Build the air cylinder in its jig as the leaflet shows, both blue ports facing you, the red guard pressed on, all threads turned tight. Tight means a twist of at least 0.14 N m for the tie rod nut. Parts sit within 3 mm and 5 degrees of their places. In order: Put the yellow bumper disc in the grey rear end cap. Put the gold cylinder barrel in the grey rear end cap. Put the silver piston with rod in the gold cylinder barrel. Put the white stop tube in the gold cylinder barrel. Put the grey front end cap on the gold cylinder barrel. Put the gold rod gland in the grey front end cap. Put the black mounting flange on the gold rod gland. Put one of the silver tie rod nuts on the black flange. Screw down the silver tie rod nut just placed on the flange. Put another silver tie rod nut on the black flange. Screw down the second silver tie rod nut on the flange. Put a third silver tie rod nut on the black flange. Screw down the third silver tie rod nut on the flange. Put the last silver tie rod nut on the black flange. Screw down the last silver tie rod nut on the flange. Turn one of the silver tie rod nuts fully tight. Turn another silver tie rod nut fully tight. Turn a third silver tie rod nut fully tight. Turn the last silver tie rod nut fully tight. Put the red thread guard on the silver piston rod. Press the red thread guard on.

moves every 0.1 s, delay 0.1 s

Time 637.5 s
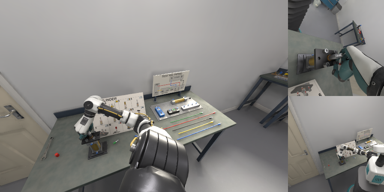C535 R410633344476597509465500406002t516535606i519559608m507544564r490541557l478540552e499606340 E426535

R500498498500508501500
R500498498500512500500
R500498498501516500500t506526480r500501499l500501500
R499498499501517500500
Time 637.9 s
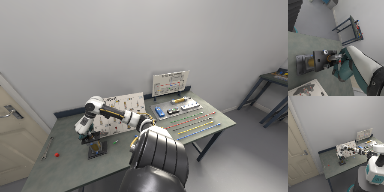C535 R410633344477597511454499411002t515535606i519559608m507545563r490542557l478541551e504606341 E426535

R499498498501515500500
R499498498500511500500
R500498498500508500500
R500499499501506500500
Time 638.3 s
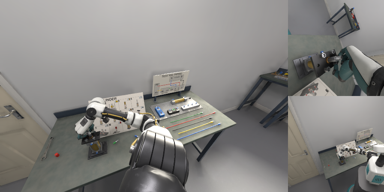C535 R410633344479597515439499421002t515535607i519558608m507545563r490542556l478542551e507606341 E426535

R500499499501506500500
R499498498501506500500
R500498498500508500500
R500498498500512500500
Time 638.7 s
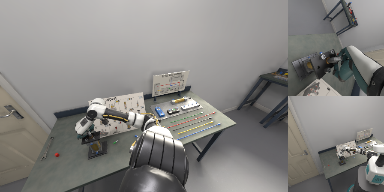C535 R410633344481597517432499426002t515535607i519558608m507545563r490542556l478542551e508606341 E426535

R500499498501512500500
R500499498501507500500
hold
hold
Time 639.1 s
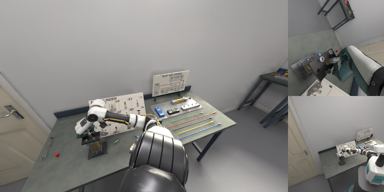C535 R410633344483597519424499435001t516535606i519558607m507545563r490542556l478542551e510607340 E426535

Rt505521488i504481487
Rt502508496i501492496
Rt500499500i500501500
Rt500496500i500503500
Rt500495501i499505500
Rt501497500i500503500
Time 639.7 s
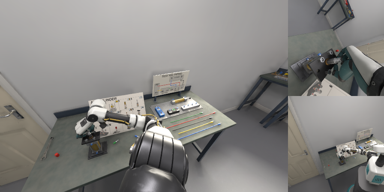C535 R410633344483597519424499435005t515532607i518560607m507545563r490542556l478542551e510607340 E426535

Rt501499499
Rt501500499m500499504r500498502l500499501
Rt501500500i500501500m500498507r500498506l500499503
Rm500499509
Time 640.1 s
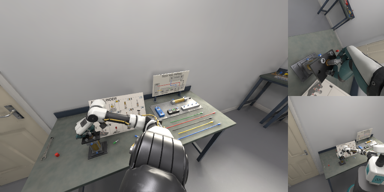C535 R410633344483597519424500435008t516530606i518562607m507544566r490541558l478541552e510607340 E426535

Rt501500500l501498506
Rm500501504r500500502l501499503
Rm500500503r500500502l500500503
Rr500500502l500500502
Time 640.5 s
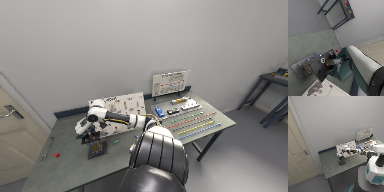C535 R410633344483597520424500435008t517530606i518563607m507543574r490540563l478540557e510607340 E426535

Rr500500502
Rr500500502
Rr500500502l501500501
hold
R500498499500496500500
R500498499500489500500
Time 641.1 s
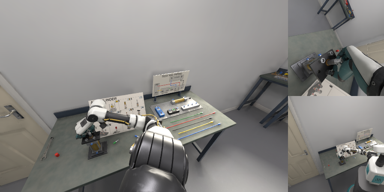C535 R410633344483597519425500434008t517530606i518563607m507543574r490540566l479539559e510607341 E426535

R499498499500483500500
R499499499500481500500
R499499498500481500500
R500498498500481500500
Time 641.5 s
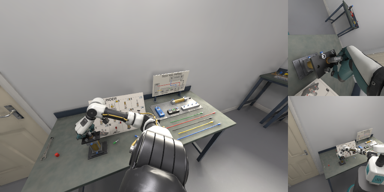C535 R410633344479597515440499420008t517530606i518563607m507543574r490540566l479539559e507606342 E426535

R500498499500480500500
R500498499500480500500
R500499499500481499500
R501499498500481499500
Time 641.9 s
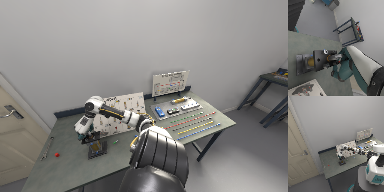C535 R409633344475597508467499406008t517530606i518563607m507543574r490540566l479539559e499606341 E426535

R500499498500481500500
R500498499500481500500
R500498499501485500500
R501498499501492500500
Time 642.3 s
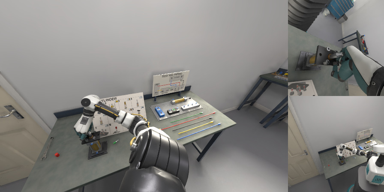C535 R409633343474596502490499401008t517530606i518563607m507543574r490540566l479539559e492607339 E426535

hold
hold
R500499499500500499500
R500499498
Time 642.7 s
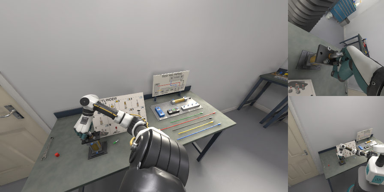C535 R410633343474597502494500400008t517530606i518563607m507543574r490540566l479539559e490607338 E426535

R500498498500500500500
hold
hold
Rt500505500i500495500
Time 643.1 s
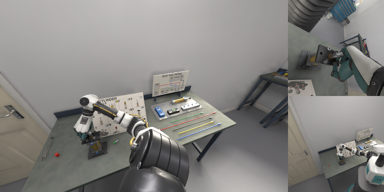C535 R410633343474597501494500400008t517530606i518563607m507543574r490540566l479539559e490607338 E426535

hold
hold
Rt500498500i500495500
Rt501503498i501495498
Rt502515492i503486491m500500497r500500498l500500498
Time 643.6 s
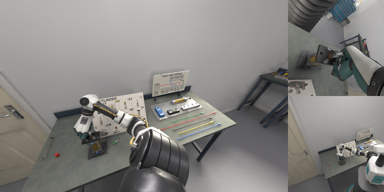C535 R410633343474597501494500400003t517533607i518559608m507543574r490540566l479539559e490607338 E426535

R500499499t504525483i506478482r500500497
Rt504527481i506476480m500500497l500500497
R500499499500501500500t504528480i506474479m500500497r500500497
R500499499500506500500m500500497r500500497l501501498
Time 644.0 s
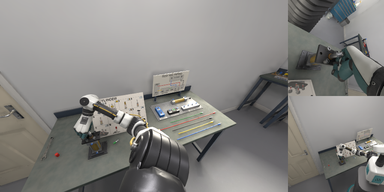C535 R410633343474597501494500400001t518534606i518558608m507543571r490540563l479539557e490607338 E426535

R500499499500512500500t504528479m500500497l501501498
R500499499500516500500i506473478m500500497r500500497l500501498
R500499499500517500500
R500499499501517500500m500500497r500501497l500500498
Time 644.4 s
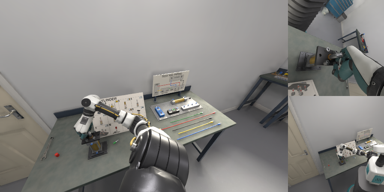C535 R410632344475597504481499402001t517535607i519558608m507543568r491540560l479540554e494607340 E426535

R500499499501517500500
R500499498500513500500i506473477m500500497l500501498
R499499499500509500500m500501498r499501498
R499499499501507500500
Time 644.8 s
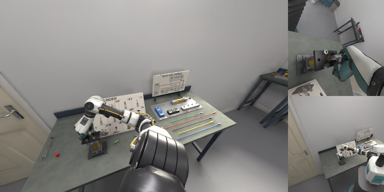C535 R410632344476597509461499408001t516535607i519558608m507543564r491541558l479541552e501606341 E426535

R499499499501506500500
R499499499501506500500t507528478m500501499r500502499l500500499
R499499499500506500500
R499499499500506500500
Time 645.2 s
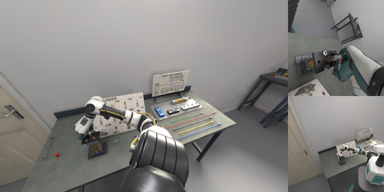C535 R410632344477597512453500412001t515535607i519558608m507545563r490543556l478542551e503606342 E426535

R499499499500500500500
hold
hold
hold
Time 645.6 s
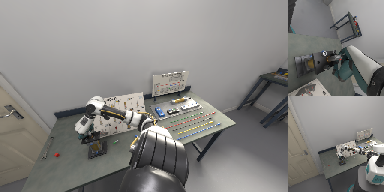C535 R410632344477597511452499412002t516535607i519558608m507545562r490543555l478542551e503605342 E426535

hold
Rt506526481i505475480
R499500499501500499500t503513493i502487493
Rt500499500i500501500
R499500499501501500500t500497500i500503500
Rt500495500i499505500
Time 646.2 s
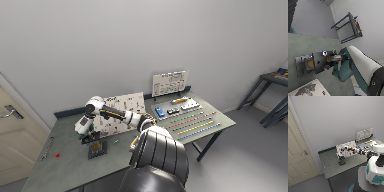C535 R409633344478597512453500412003t515534607i519558608m507545562r490543555l478542551e502606341 E426535

Ri499505500
hold
Rt501500500i500501500m500499505r500498504l500499504
Rm500498507l500499503
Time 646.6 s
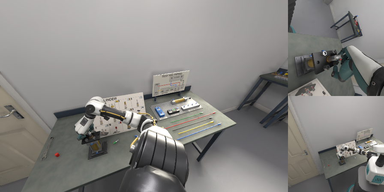C535 R409633344477597512452500412010t516529607i518564608m507545563r490543556l478541551e503606341 E426535

Rt502501500m500498508r500498507l501498506
Rm500500506l500500503
R500496499m500500505r500500502l500500503
R500491499t500500499r500500502l500500502
